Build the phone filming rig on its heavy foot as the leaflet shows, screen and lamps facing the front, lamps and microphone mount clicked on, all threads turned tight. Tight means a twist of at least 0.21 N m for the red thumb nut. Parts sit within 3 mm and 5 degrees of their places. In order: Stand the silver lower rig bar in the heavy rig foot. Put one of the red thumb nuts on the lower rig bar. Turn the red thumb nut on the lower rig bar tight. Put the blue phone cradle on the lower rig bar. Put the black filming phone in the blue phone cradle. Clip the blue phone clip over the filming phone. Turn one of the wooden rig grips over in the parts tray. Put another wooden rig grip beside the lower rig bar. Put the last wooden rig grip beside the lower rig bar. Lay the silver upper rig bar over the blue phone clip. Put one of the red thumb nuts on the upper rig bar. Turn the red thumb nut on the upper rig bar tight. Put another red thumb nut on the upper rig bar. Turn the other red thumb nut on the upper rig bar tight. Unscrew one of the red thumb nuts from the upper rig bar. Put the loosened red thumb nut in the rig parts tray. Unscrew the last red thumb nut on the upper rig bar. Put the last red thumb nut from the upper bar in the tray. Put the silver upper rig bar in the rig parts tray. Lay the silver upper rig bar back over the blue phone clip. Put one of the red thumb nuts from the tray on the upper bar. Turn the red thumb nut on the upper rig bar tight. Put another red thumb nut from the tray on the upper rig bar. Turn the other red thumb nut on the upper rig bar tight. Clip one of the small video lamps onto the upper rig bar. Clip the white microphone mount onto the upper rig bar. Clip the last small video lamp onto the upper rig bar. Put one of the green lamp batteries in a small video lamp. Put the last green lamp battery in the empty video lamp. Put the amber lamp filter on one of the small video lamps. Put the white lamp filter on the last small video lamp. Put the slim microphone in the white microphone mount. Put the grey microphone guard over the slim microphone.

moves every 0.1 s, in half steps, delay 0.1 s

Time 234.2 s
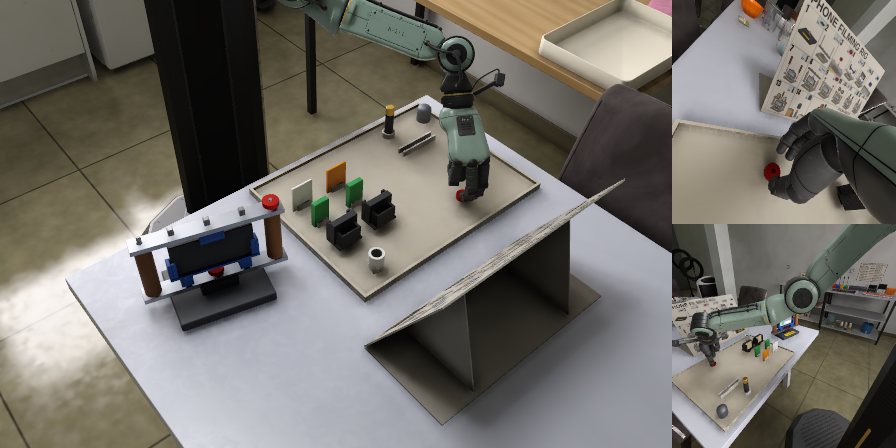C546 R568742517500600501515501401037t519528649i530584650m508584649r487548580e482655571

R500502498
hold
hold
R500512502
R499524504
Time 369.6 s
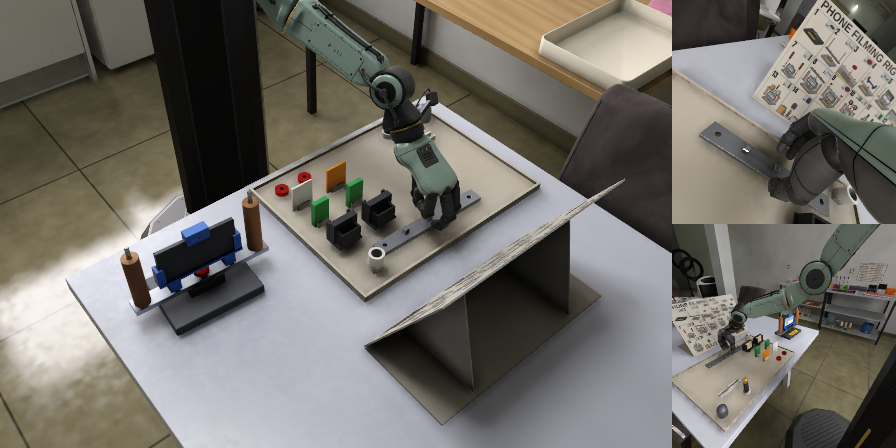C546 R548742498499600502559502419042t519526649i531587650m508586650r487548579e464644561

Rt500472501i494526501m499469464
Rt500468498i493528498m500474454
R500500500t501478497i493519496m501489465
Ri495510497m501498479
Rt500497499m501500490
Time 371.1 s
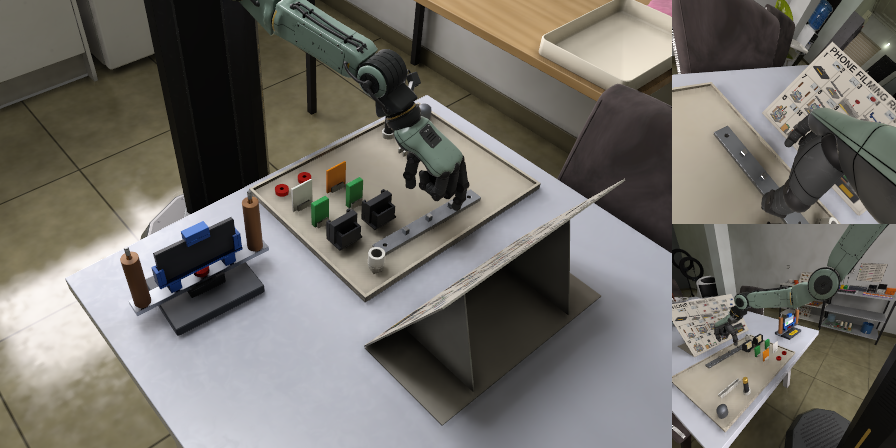C546 R548729498500600499583500444054t520507649i520607650m508553590r487548580e456648563

R502462498502464498500t501511485i500490490
R500462498502464498500t502510483i501491485
R500464498500464498500i502492486
R500466498500464498500t501506494i502491491
R500466498502464500500t501508498i502491496
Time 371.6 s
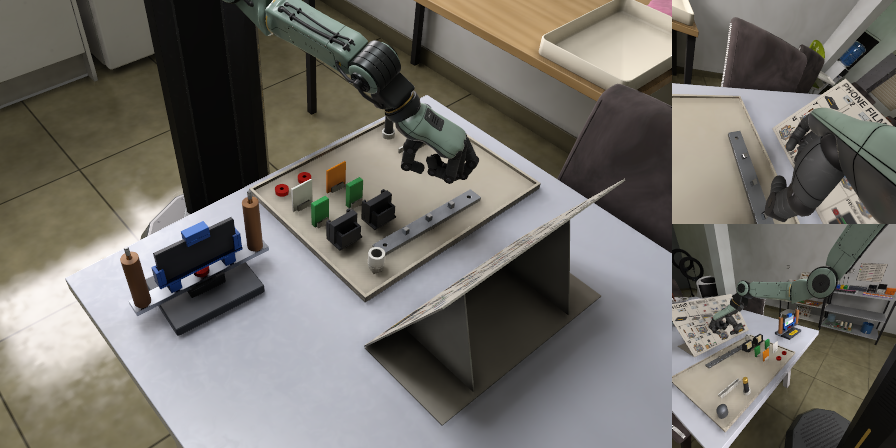C546 R548719498502600498597498475029t522523630i522589632m508553590r487548580e454647560

R502466498502464500500t500510499i501490499
R502468498502464500500t500507500i501495500
R500470498502464500500t500505500i500495500
R500468498502464498500t500502500i500499500
R500470498502466498500t500498499i500496499m500500499r500501499
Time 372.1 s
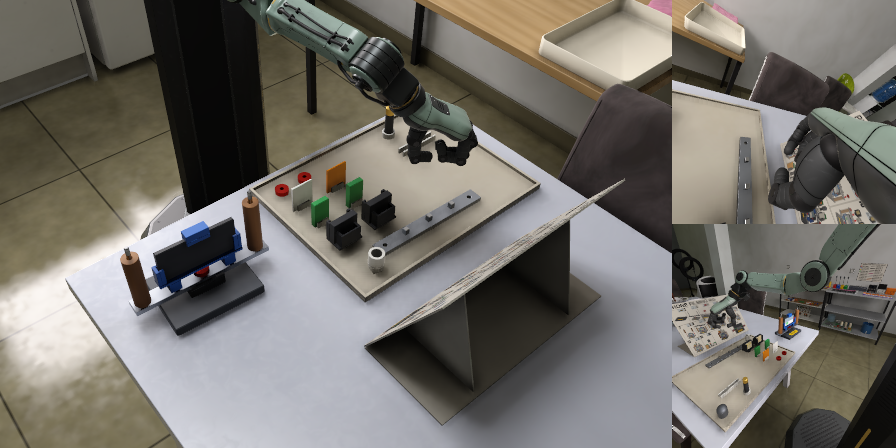C546 R549710498504600500599497510012t522534629i523578630m508553590r487548580e458643552

R500472498502466500500t500497500i500499500r500501500
R500472498502464500500t500501500i500498500r500500501
R500474498502464500500t500504501m500500501
R500476498502466500500t500504500
R500482500502468500500t501504499i501495499m500500499r500500498
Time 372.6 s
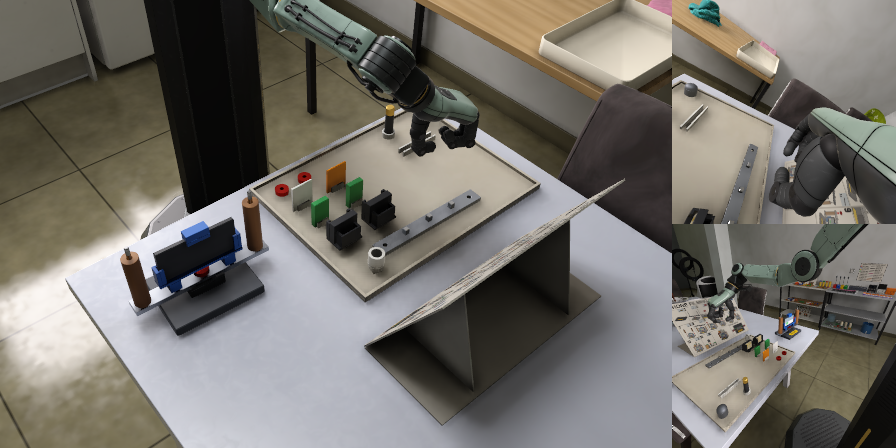C546 R549702498505600502590495543010t522535629i523576630m508552589r487548580e463636543

R500490500502474500500t500499500i500499500m499500500r500500499
R500498500502482500500t500499500i500499500m500500501
R500502500502488500500t500500501i500502501m500500501r500500501
R500502500t500501500
hold
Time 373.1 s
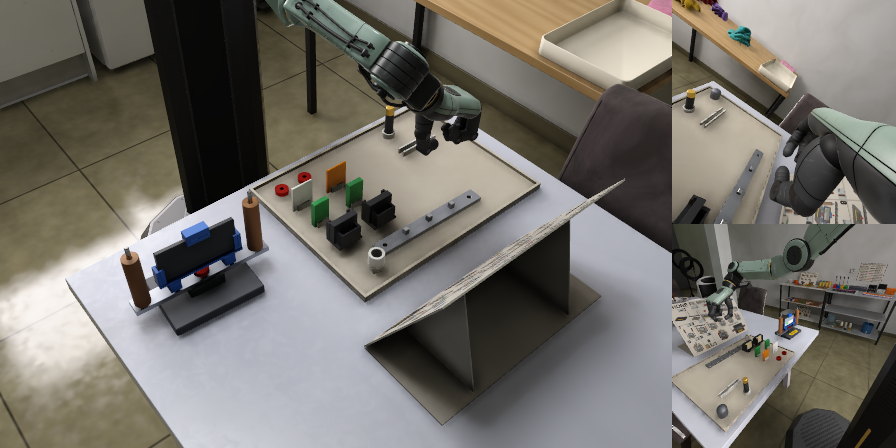C546 R549701498505600504580493560008t522536629i524575630m508552590r487548579e469628536

hold
R500500500
hold
R500506500e500506500
R500516500e500516500
R500528500e500530500
R500538500e500538500
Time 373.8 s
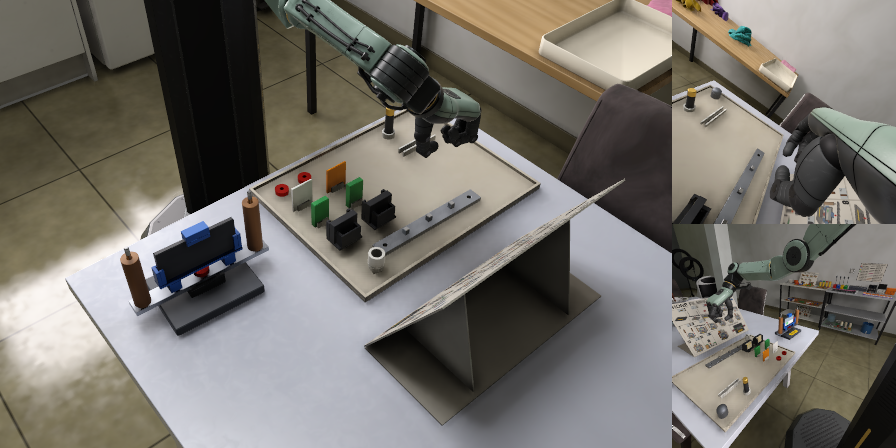C546 R549703498505600504580493559008t522537629i524575631m508552590r487548580e469629536

R500546500e502538498
R500548500e504536497
R500542500e502538500
R500540500e500540500
R500540500e500540500
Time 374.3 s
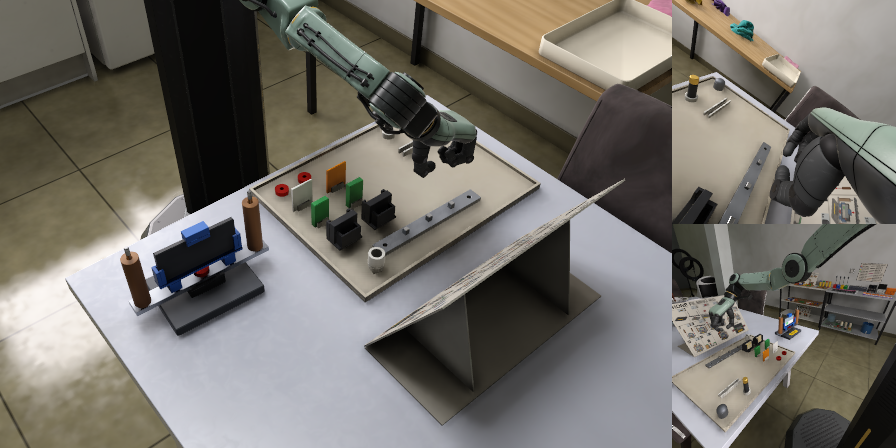C546 R549715498505600504580493559008t522537629i524575631m508552590r487548580e469639535

R500540500e500540500
R500536498e500540500
R500538500e500540500
R500540500e500540500
R500540500e500542500
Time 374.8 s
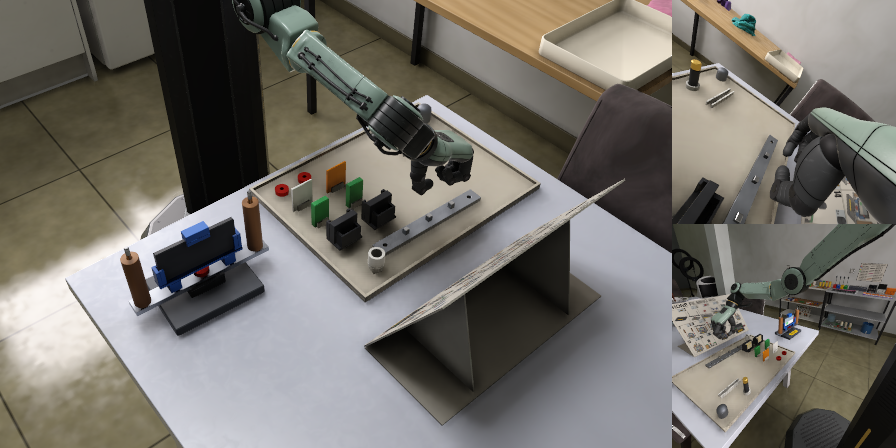C546 R549726497505600504580493559008t522537629i524575631m508552590r487548580e469650535

R500540500e500542500
R500540500e500542502
R500540500e500542500
R500540500e500542502
R498540500e500542502
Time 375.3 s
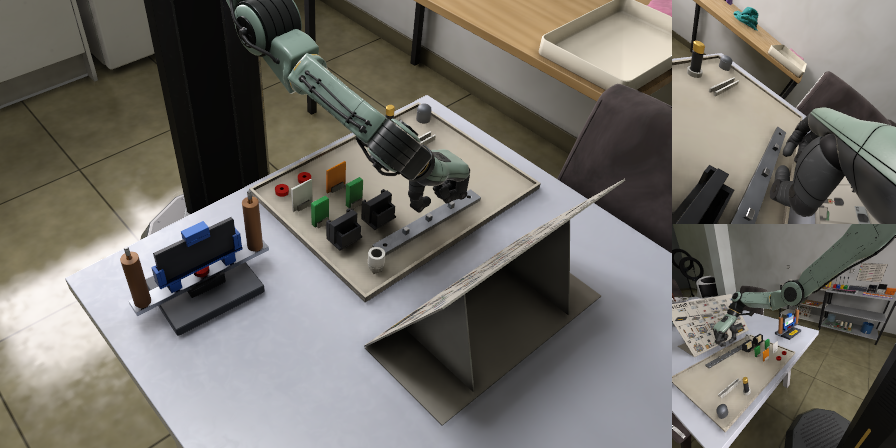C546 R549737498505600504580493559008t522537629i524575631m508552590r487548580e469662535

R498534500e498542502
R500526500e498542502
R500514500e500526502
hold
hold
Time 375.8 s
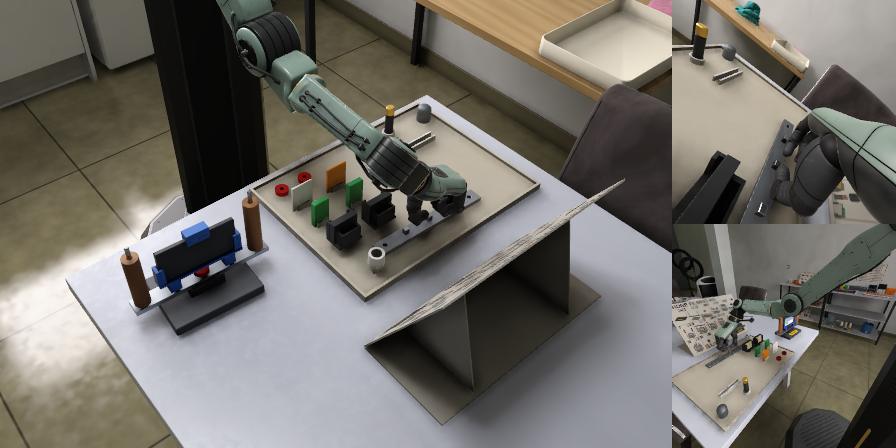C546 R549745498505600504580493559008t522537629i524575631m508552590r487548580e469672536

hold
hold
R499514504498498500500
R497526509
R497528509
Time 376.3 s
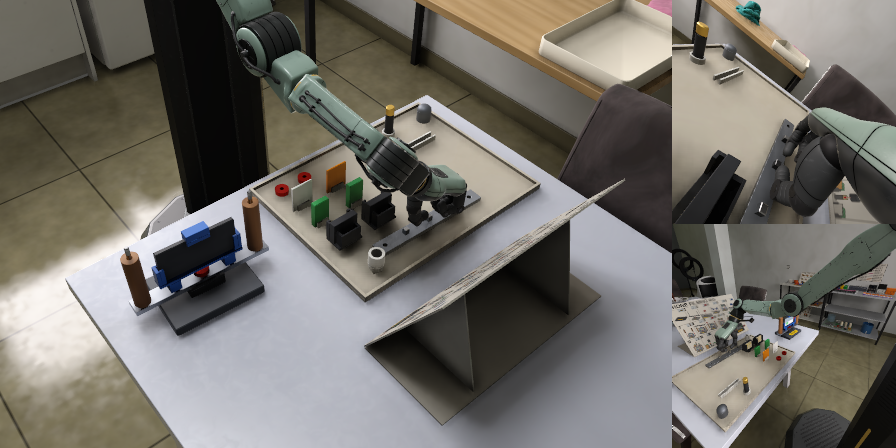C546 R549746498505600503580494560008t522537629i524575631m508552590r487548580e469672536

R500520502
R500510500
hold
hold
Rt500500501
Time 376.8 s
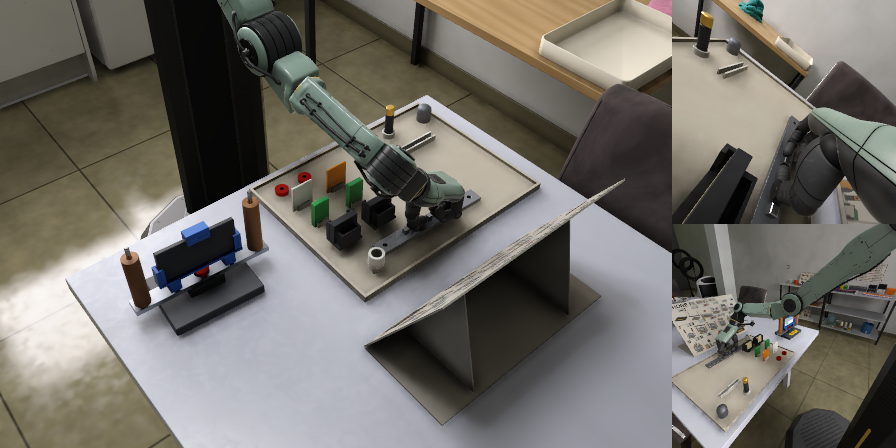C546 R548751499505600503580494560008t522537628i524575631m508552590r487548580e469672536

R500500500
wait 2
Rt500501500i500498500
Rt500504500i500495500
Ri500495500
R500500500t500503500i500495500
Rt500502500i501495500
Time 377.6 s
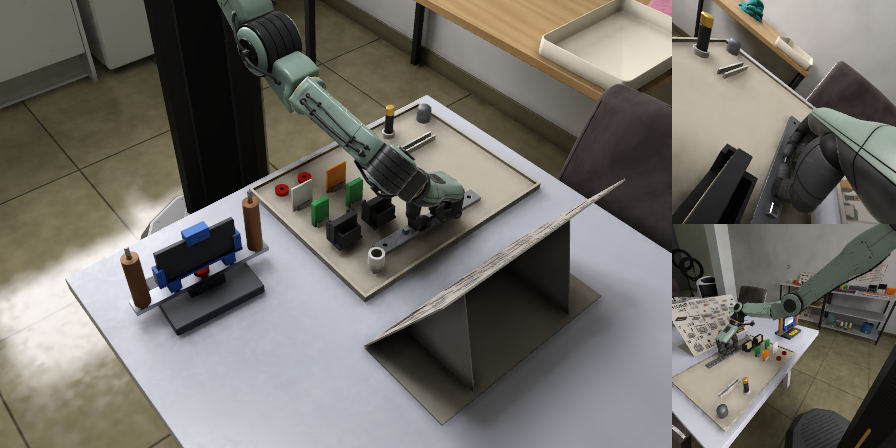C546 R548751499505600503580494560002t522541629i524571631m508552590r487548580e469672536

Rt500502500i501495500
Rt500499500i500499500
Rt500503498i500496497m500500498r500500499
Rt501508496i501492495m500499496r500500496
Rt501512494i502489493
Rm500500496r500500496
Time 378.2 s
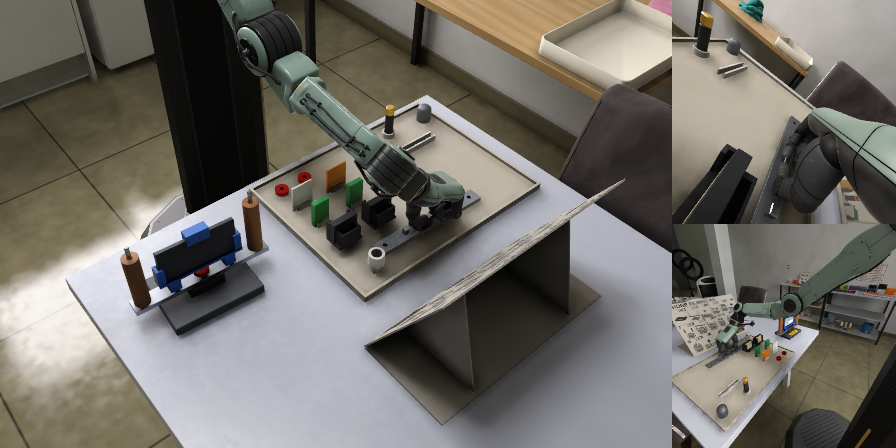C546 R549751499505600503580494560000t522542628i525567630m508552588r487548578e469672536

Rt501512494i502489494m500500496r500500497
Rm500500496r500500497
Rm500500496r500501497
Rm500500496r500501497
R500498500
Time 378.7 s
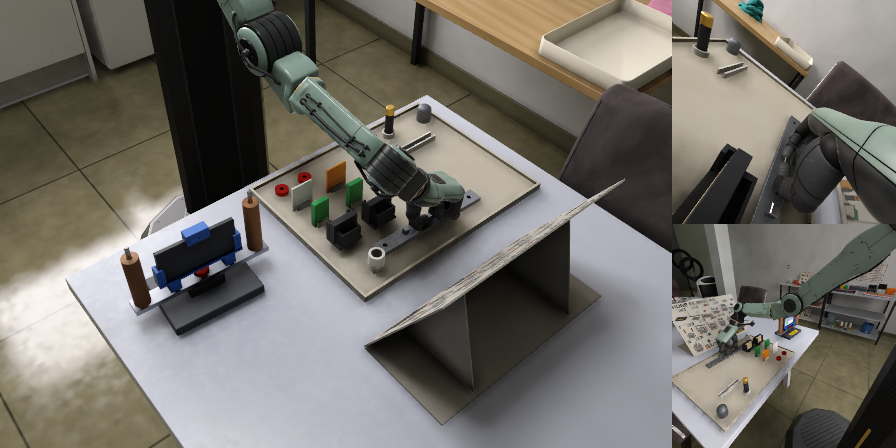C546 R549751499505600503580494560000t522542628i525567630m508552581r487549572e469672536

R500488500m500501497r500501497e504486497
R500472500e504468497
R500456500e502456498
R498450500t503512495m500501498r500502499e500454500
R498454500e502454498
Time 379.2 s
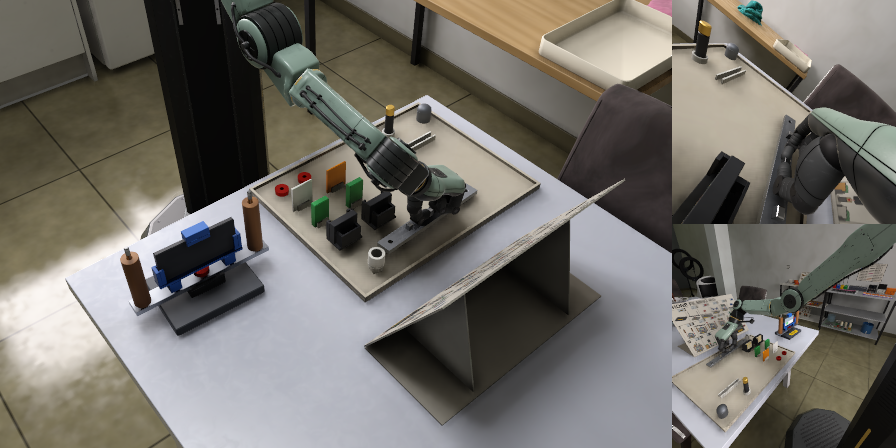C546 R549745499505600503580494560000t521543628i525567630m508553577r487550569e469666536

R500466500e502464498
R500482500
hold
hold
hold
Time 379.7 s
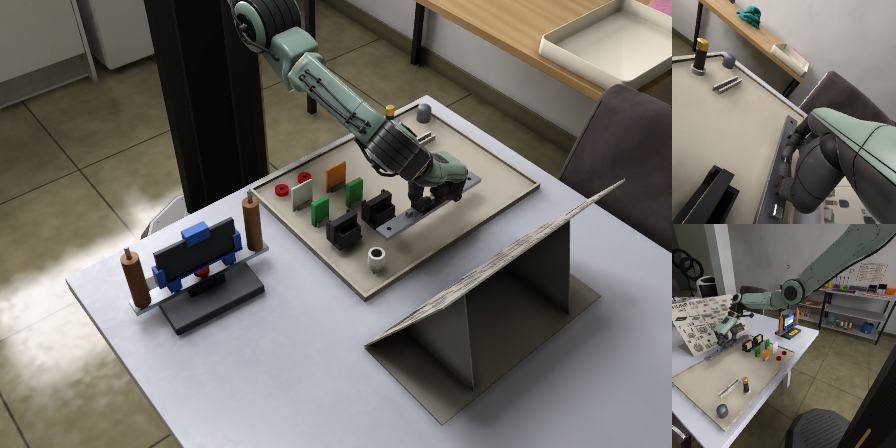C546 R548738499505600503580494560000t522543628i525567631m508554575r487552568e469659536

hold
R493480497500506502500
R485464494500512502500
R472462492500520500500
R464464489500526500500
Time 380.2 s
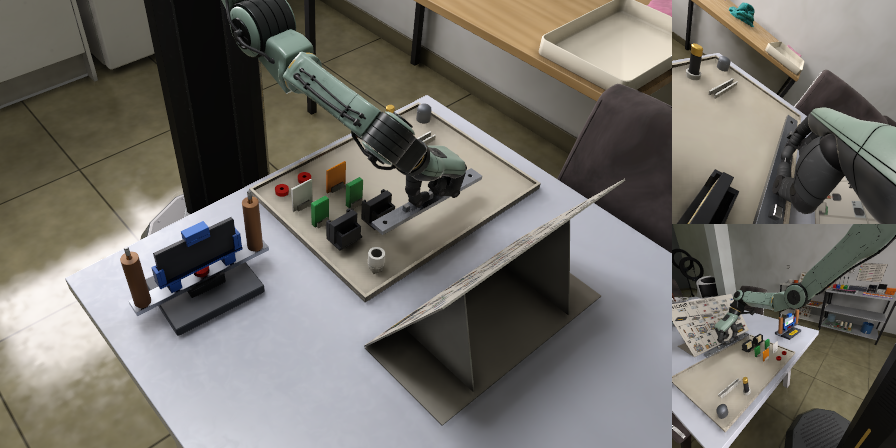C546 R546733498504600503583495555000t522543628i525567631m508554575r487552568e466663538

R459466486502532500500
R457468484502536500500
R455472483500536500500
R455474483500536500500
R455476485500536500500
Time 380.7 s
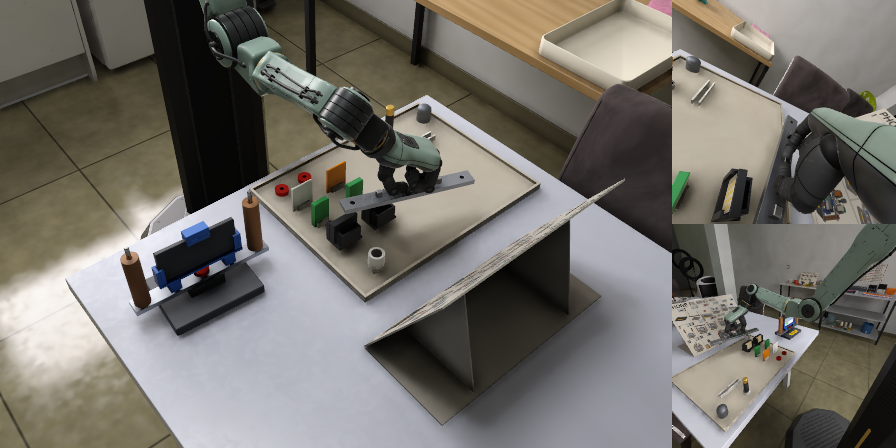C546 R535724493506600501597494525000t522543628i525567631m508554575r487552568e453675548

R455476485500536502500
R457478484500536502500
R457478482500536500500
R457480482500536500500
R455480483500538500500
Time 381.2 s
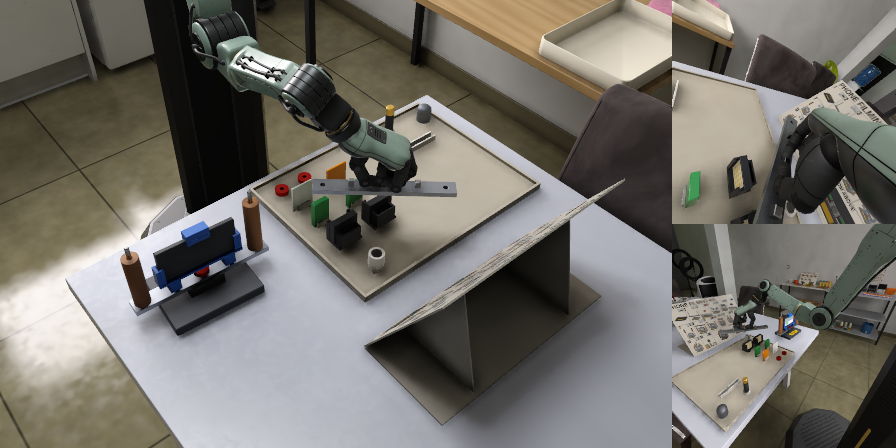C546 R522718489506600500599494490000t522543628i525567631m508554575r487552568e443682556

R455482485500536502500
R455482485500536502500
R457480484500536500500
R457482484500536500500
R457484482498536502500
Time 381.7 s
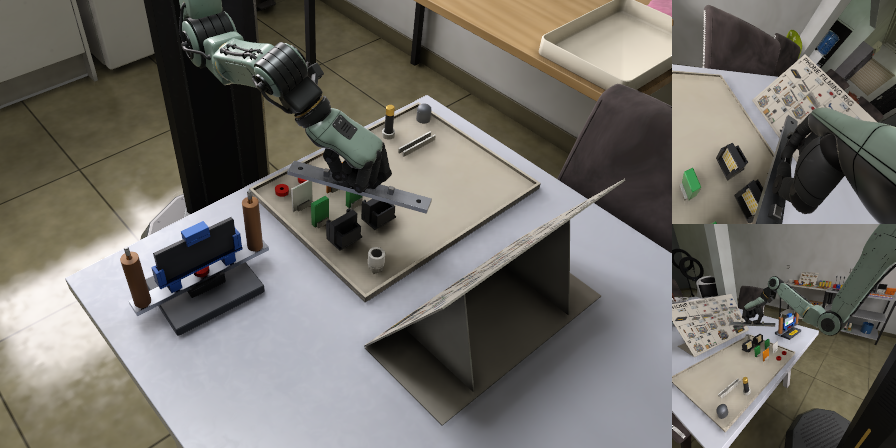C546 R510713484506600498589494455000t522543628i525567631m508554575r487552568e436685564

R455484483498536502500
R455484485500536502500
R457484484500538500500
R457484482500538500500
R455484485500536502500
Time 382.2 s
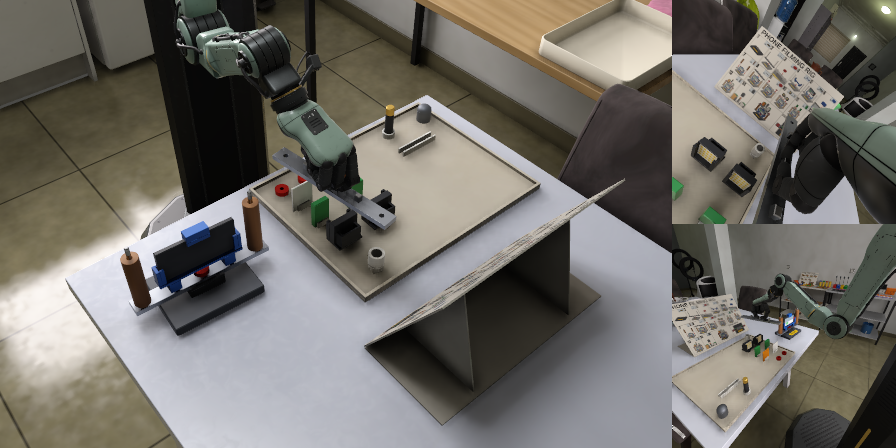C546 R497709479505600496568494427000t522543628i525567631m508554575r487552568e432687569

R457484484500536502500
R457486482500536502500
R457486482500536502500
R455488485500536502500
R455488485498536500500
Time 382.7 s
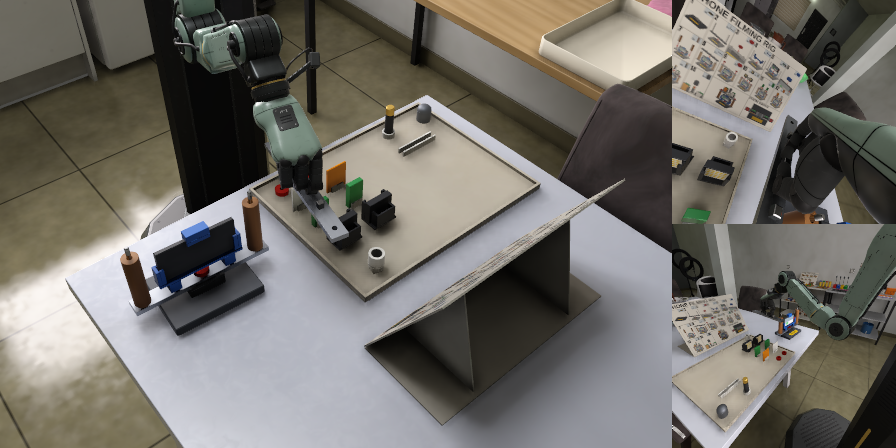C546 R485705474503600496538495408000t522543628i525567631m508554575r487552568e431688571

R457486482498538500500
R457486482500538502500
R457488482500536502500
R457490482500536502500
R457488482500536502500
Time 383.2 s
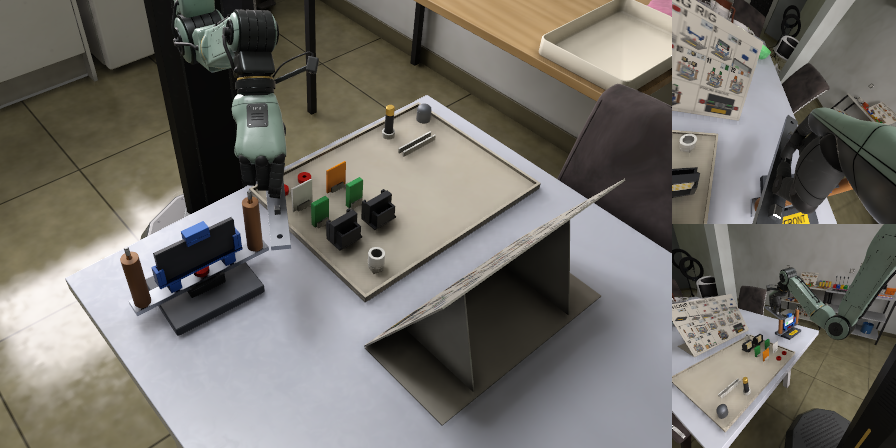C546 R473703470501600494503494400000t522543628i525567631m508554575r487552568e431688570

R457488484500536502500
R457488484500538502500
R457490482500538500500
R457492482500536500500
R455492483500536502500
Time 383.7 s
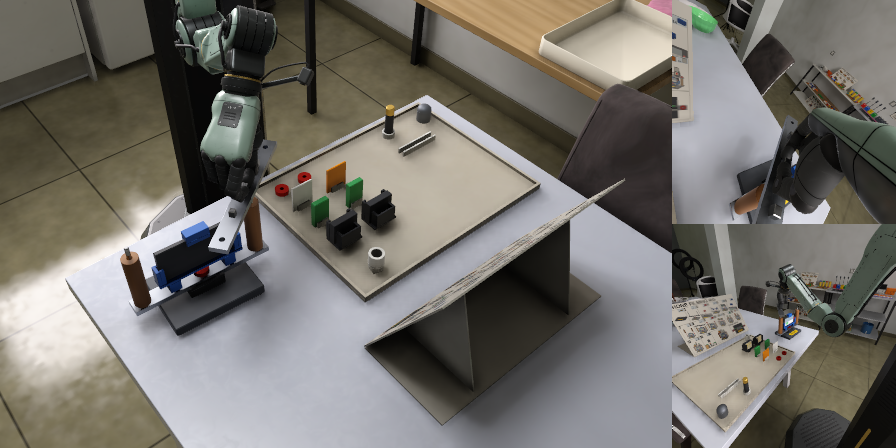C546 R460700465500600494468494405000t522543628i525567631m508554575r487552568e433687566

R455492483500536502500
R457492482500536502500
R457494482500538502500
R457498482500538500500
R457498484500536500500
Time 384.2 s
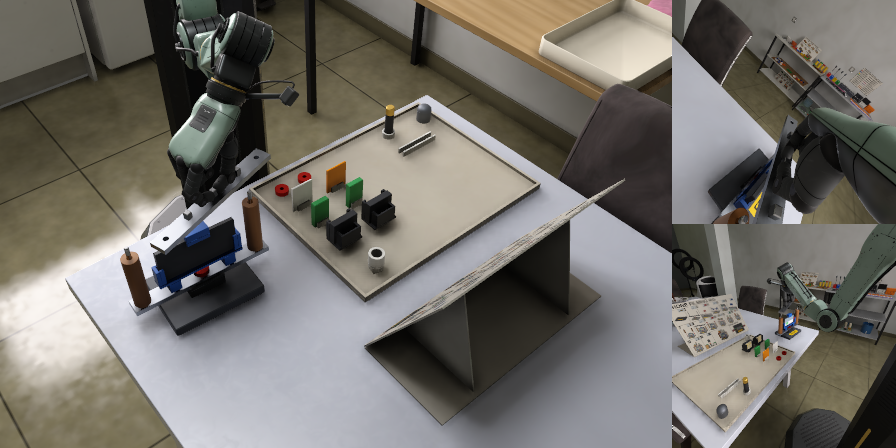C546 R448699460497600495437494423000t522543628i525567631m508554575r487552568e434684559

R461502486500532502500
R466506487500528502500
R476512491500520500500
R489516494500510500500
R496514499
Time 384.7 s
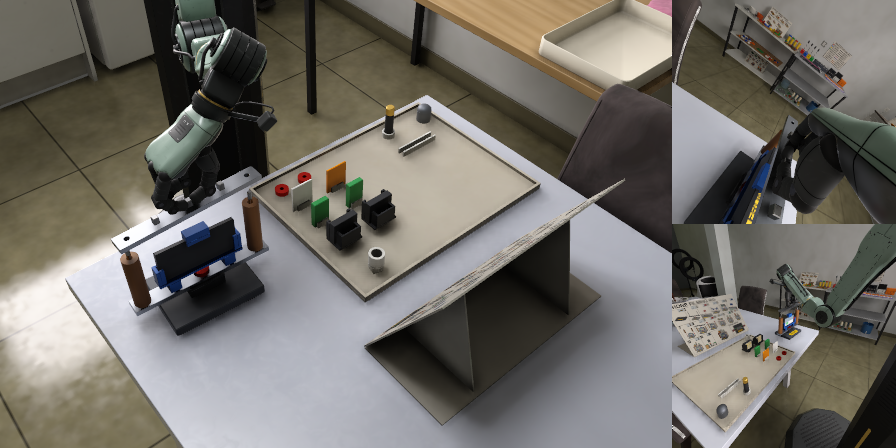C546 R439701457496600496419495441000t522543628i525567631m508554575r487552568e435682553

hold
hold
hold
R500500500498504500500
R500500500498506502500t503512494
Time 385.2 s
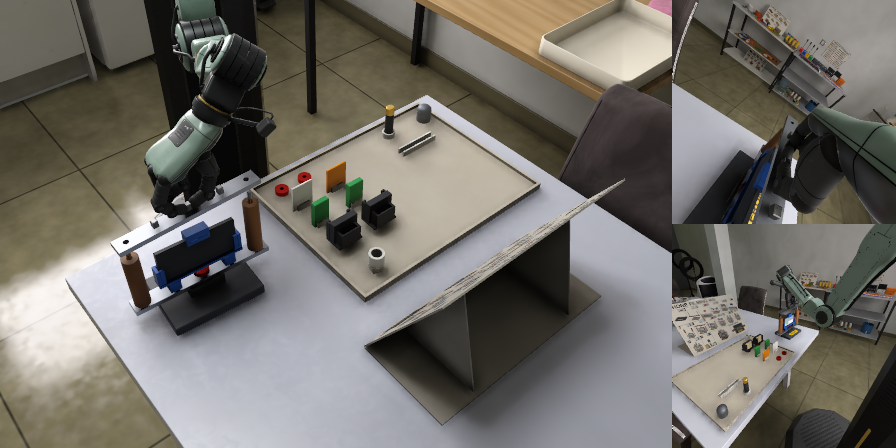C546 R438702456496600496419494442000t522543628i525567631m508554575r487552568e435682553

R500500500498506502500
R500502498498506502500
R500506500498504502500
R500510500
R500512500
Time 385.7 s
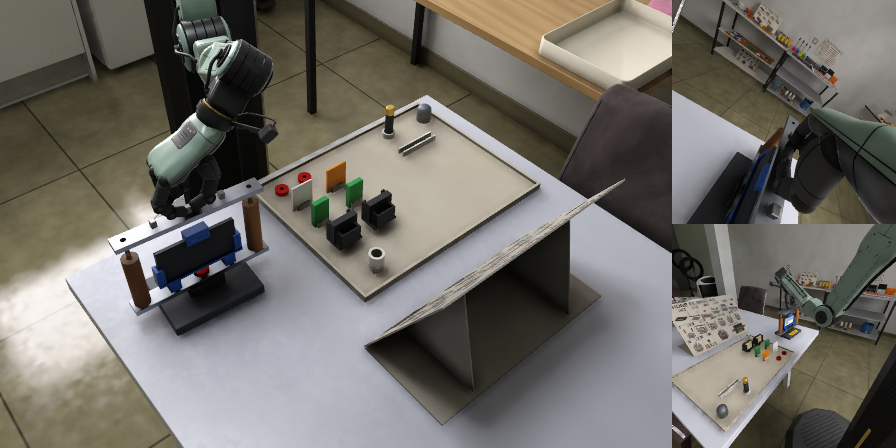C546 R438704456494600495416492447000t522543628i525567631m508554575r487552568e436682553

R500514500
R500520502
R500526502
R500522500
R500516500
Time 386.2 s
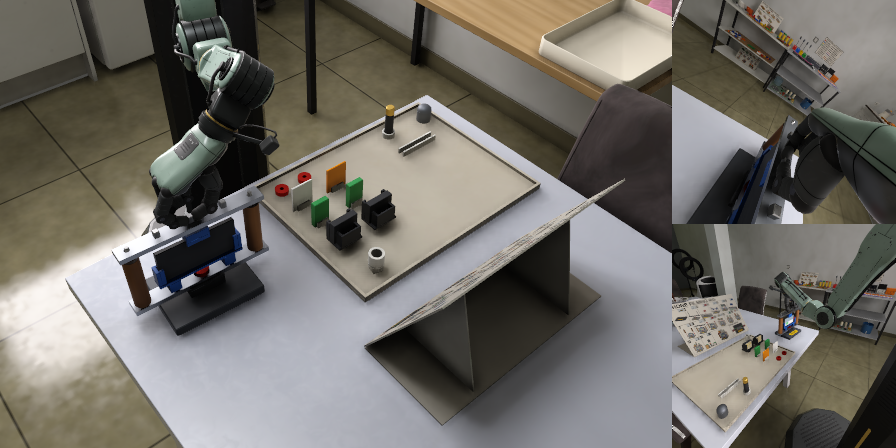C546 R438710456494600495416492446000t522543628i525567631m508554575r487552568e435683555

hold
hold
hold
R500500500t502506497i501494497
Rt500500501i500499500
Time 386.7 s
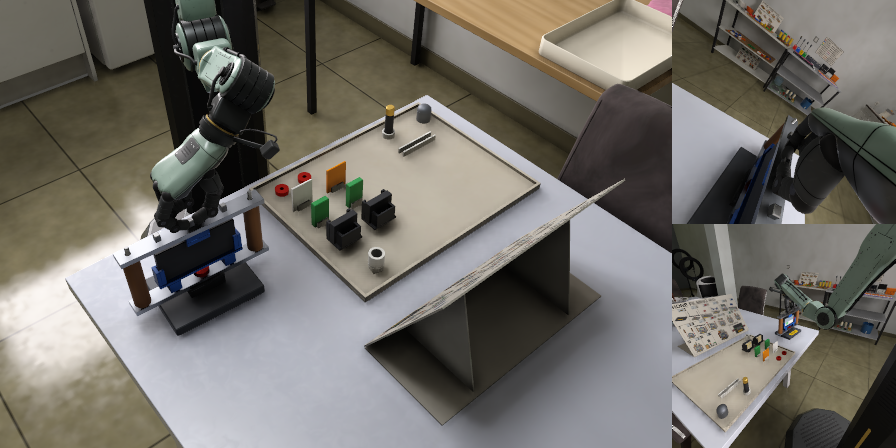C546 R438711456494600494416492446000t522543628i525567631m508554575r487552568e435683555

Rt500499500i500501500
hold
Rt500499499i500501499
Rt500499500i500501500
Rt500495500i499505500m500500501r500500501
Rt500493501i499507500m500499506r500498505
Rt500493500m500498509r500497508
Rm500498509r500497508
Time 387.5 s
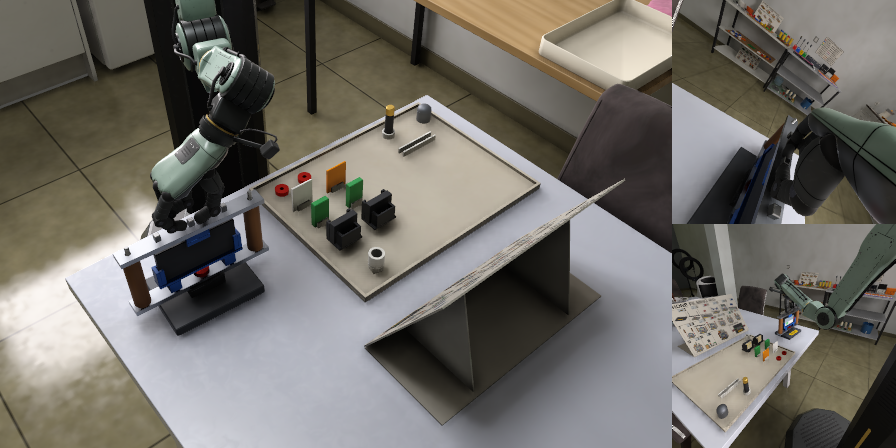C546 R438711456494600494416492446007t522537628i524573631m508553577r487551570e435683555

R500494500m500500507r500499506
R500478500m500501505
R500464500t500499501i500499500r500500502
R500456500t500502501
R500458500t500504500
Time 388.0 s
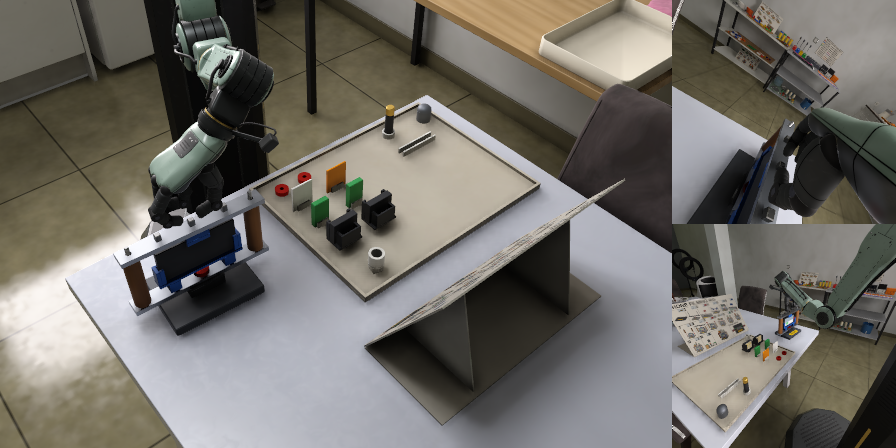C546 R438707456494600494416492446012t522533629i523576631m508552589r487549579e435683554

R500470500
R500484500
hold
R500498500
hold
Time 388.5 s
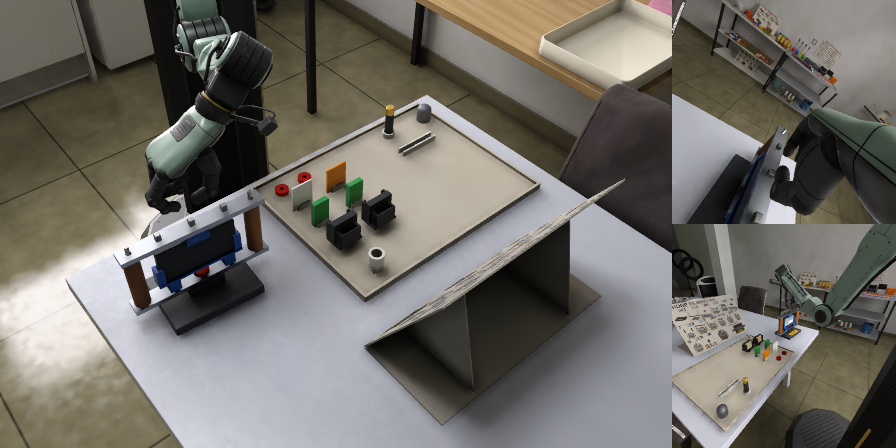C546 R438700456494600494416492446008t522537629i524575631m508552589r487549579e436682552

hold
Rt500499501i500502502m500500501
Rt500492510i498512512m499501514
Rt501477519i499528519m498513538
Rt500462517i503540514m498546554
Rt500465509i508533505m501570542
Rt498475500i507518499m502556518
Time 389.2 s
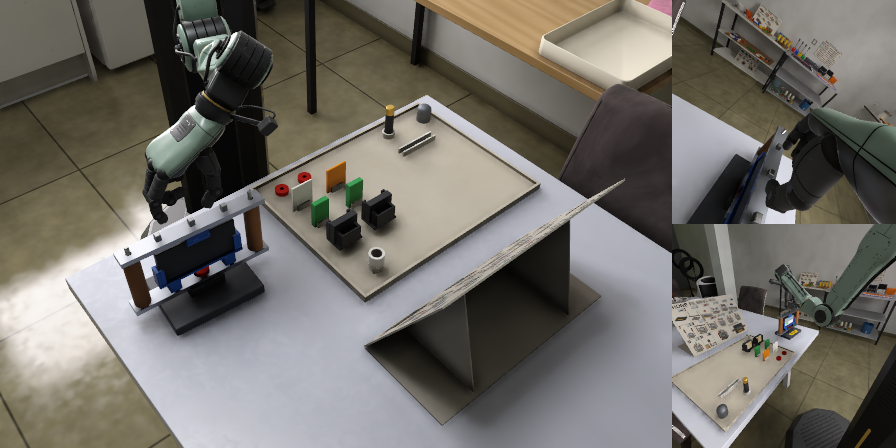C546 R438700456494600494416492446056t523513648i523607651m506568632r487549579e436681552

Rt497488498i505507499m502527501
Rm501508499
hold
hold
R505482509500498500500t500503501i500497500m500495500
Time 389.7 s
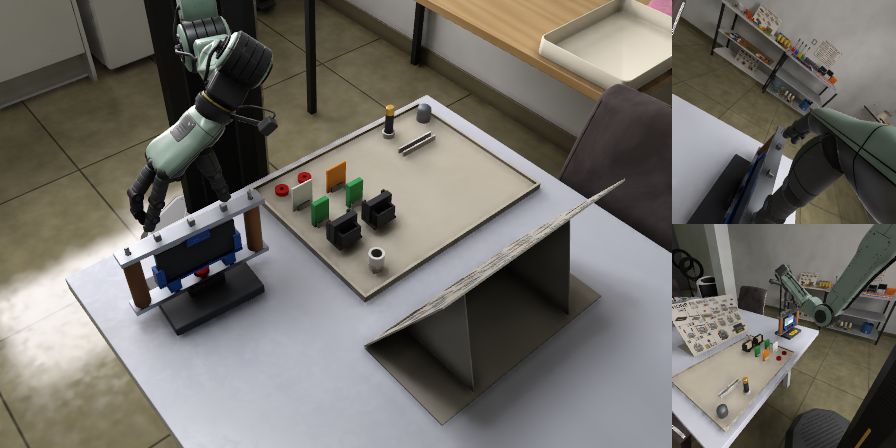C546 R438700456494600494416492446115t519487648i531624650m508625650r487549579e436681552

R512468523500492500500t500507501i500494500m500491500
R524478549502482498500t500510501i500492500m500489500
R535496573504472497500t500510500i500492499m500489500
R544510588504466497500t500510500i500492499m500489500
R547522594504464497500t500510500i500491500m500489500
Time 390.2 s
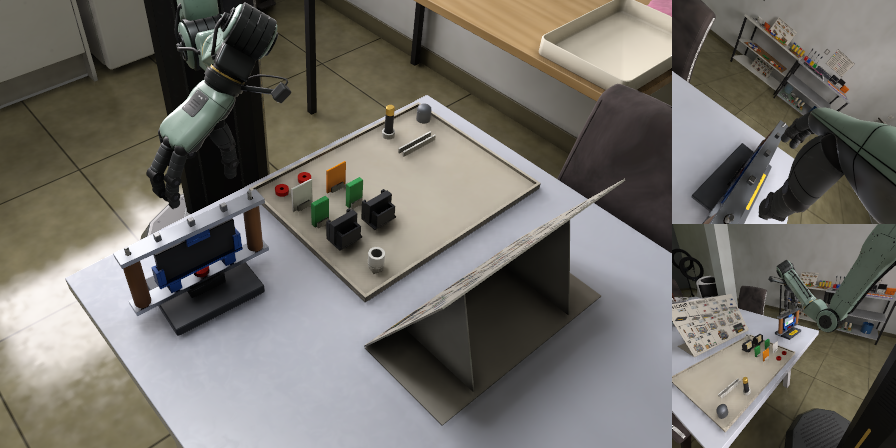C546 R445696469496600494426493433093t520500649i530612650m508611650r487549579e435684559

R546530592504466497500t500510500i500490500m500490500
R546534590504466497500t500511500i500490500m500490500
R546540590504464499500t500510500i500489500m500490500
R546544590506466499500t500510500i500490500m500489500
R546548588506468497500t500510500i500489500m500489500
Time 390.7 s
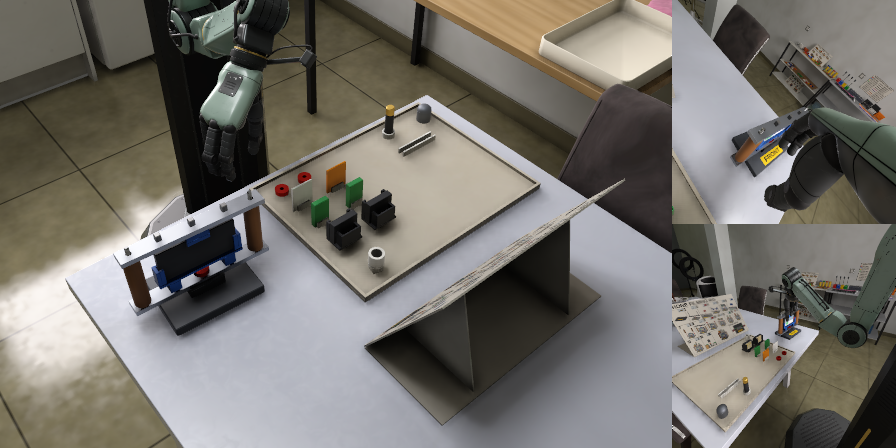C546 R458705494498600496452495412060t519516649i530596650m508594650r487549579e426690583

R544554586506468497500t500509500i500495500m500495500
R541560583504468497500t500508500i500495500m500496500
R538566577504470497500t500503500i500496500
R532580562506476497500t500499500i500499500m500499500
R525590547504482499500t500505499i500497499m500497499r500500499
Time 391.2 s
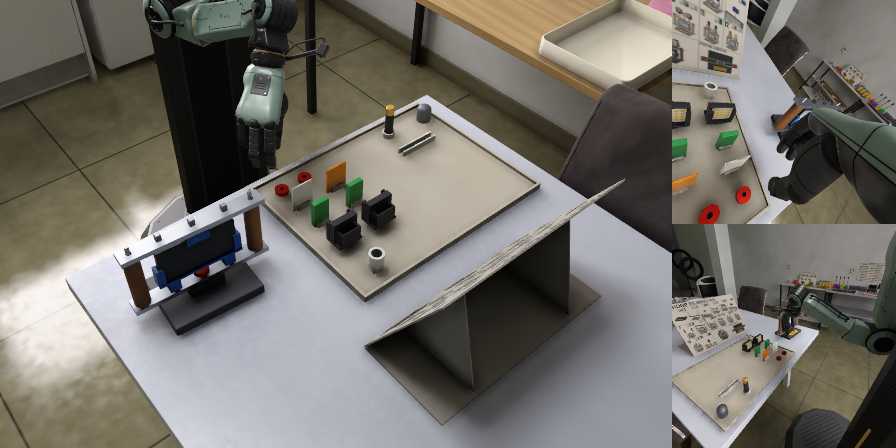C546 R469721516499600498479498402039t519527649i530585650m508585650r487549579e410690599

R514590526502490500500t500501500i500499500m500499500r500500501
R503580510502496498500t500504499i500498500m500499500r500499500
R498560502t500499500i500500501m500501500r500500501
R500538500m500501500
R500520500
